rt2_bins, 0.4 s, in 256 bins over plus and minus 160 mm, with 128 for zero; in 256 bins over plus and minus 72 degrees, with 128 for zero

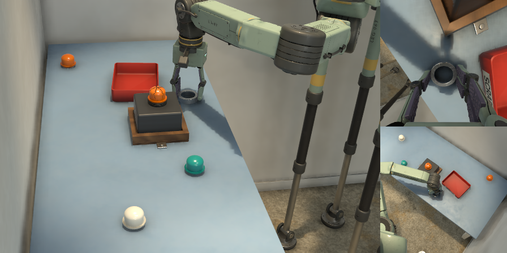R 570 -191 24, 0 0 -100, 67 -74 0, 55. Base. Camera 1318 906 768, -48 -69 -54, -84 55 4

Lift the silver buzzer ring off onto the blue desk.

0 128 128 127 128 128 129 102 128 128 128
